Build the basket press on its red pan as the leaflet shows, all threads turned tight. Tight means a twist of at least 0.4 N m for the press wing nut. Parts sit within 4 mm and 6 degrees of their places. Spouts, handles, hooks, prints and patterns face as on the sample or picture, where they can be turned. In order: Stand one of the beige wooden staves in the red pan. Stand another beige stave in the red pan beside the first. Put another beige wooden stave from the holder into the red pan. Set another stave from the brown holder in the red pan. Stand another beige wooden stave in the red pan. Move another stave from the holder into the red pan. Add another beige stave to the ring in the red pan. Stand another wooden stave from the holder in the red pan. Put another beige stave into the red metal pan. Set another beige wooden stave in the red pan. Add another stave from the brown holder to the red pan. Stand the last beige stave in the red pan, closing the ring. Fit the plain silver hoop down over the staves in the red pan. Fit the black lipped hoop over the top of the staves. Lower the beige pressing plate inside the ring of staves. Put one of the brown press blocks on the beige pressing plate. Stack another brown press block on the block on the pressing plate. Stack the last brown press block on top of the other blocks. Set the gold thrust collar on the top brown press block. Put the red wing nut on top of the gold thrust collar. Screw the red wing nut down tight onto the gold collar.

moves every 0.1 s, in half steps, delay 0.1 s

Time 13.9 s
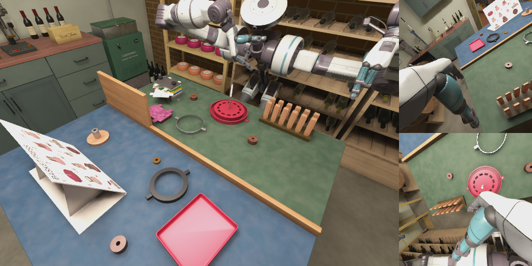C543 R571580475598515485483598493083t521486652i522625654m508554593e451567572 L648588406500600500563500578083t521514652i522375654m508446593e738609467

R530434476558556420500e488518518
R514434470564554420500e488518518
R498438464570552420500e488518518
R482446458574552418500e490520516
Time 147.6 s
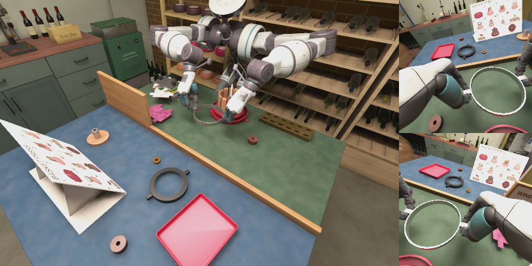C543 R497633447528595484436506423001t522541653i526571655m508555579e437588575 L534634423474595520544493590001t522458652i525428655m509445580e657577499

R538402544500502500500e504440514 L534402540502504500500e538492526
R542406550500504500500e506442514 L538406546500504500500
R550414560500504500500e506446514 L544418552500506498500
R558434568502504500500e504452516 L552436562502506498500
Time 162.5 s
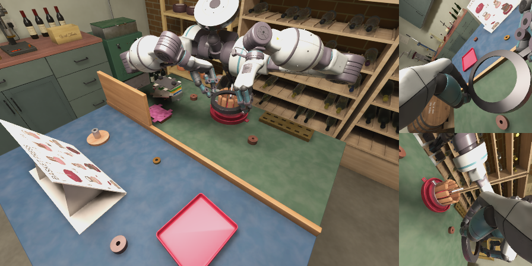C543 R515607429544581461572495569001t522542653i525572655m509556579e411607507 L549608401526595482553501585001t522457653i525428655m509445579e659588445

R502498502
hold
hold
hold
B495498500
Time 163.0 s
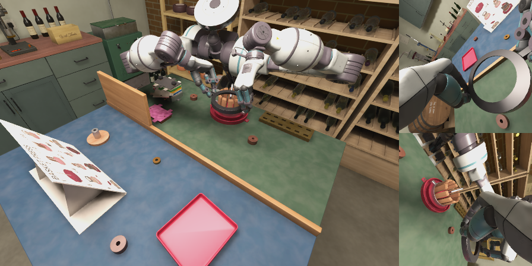C543 R515607430544581461572495569001t522542653i525572654m509556579e411607507 L549608401527595482553501585001t522457653i525428655m509444579e659588445

L500498500 B485493500
B472486500
B460480500
B451475501
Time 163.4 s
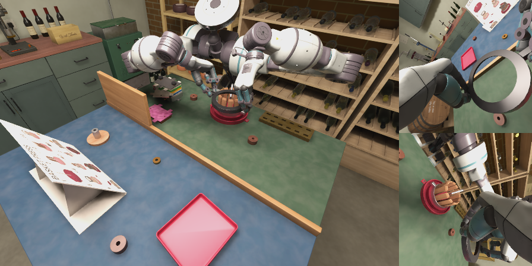C543 R517608436544581461572494569001t522542653i525572654m509556579e413607518 L550609408527595483553500585001t522457653i525428655m509444579e661587456

B445472501
B442471500
B443472500
B447474500
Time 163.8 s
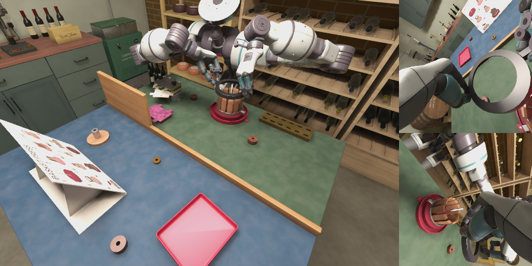C543 R522607463544581461572495569001t522542653i525572654m509556579e419607543 L556608435527595482553501585001t522457653i525428655m509444579e666587481

B454477501
B463482500
B475488500
B489494500
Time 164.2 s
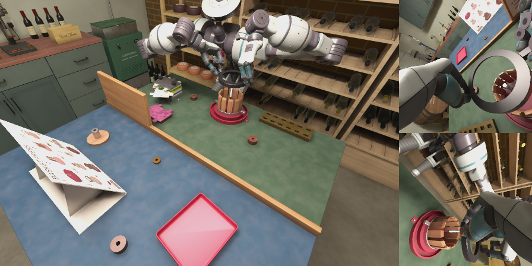C543 R527606483544581460572495569001t522542653i525572654m509556579e423607561 L560607455527594481553502585001t522457653i525428655m509444579e670588499

Lt504483495i502518493
hold
hold
hold
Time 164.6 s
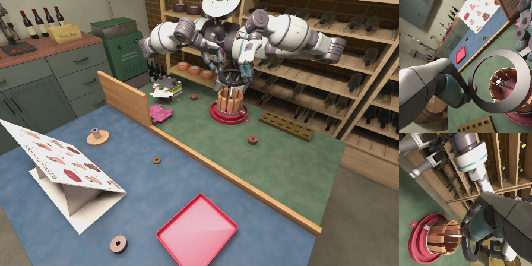C543 R527607483544581461572495569001t522542653i525572654m509556579e422607561 L560608455527595482553501585001t522458653i525429655m509444579e670588500

hold
hold
hold
hold
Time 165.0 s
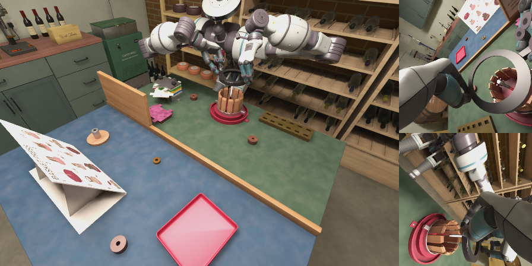C543 R527607484544581461572495570001t522542653i525572654m509556579e423607561 L561608456527595482553501585001t522458653i525429655m509444579e670587500

hold
hold
R500520504498498500500 L500516504498498500500
R498542504498498498500 L500538506498498498500
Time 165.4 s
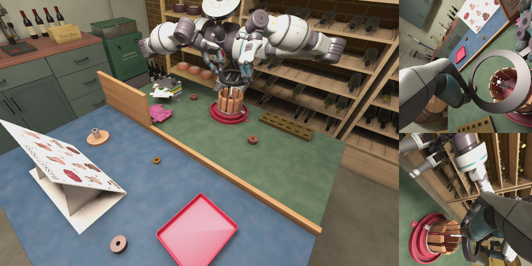C543 R527607484544581461572495570001t522542653i525572654m509556579e422608561 L561608456527595482553501585001t522458653i525429655m509444579e670588500

R498558502498498498500e490542510 L500554506498498498500
R498560500e490536510 L500556504
R500560502e492536510 L502558504498498500500
R500558502e494534508 L502558502
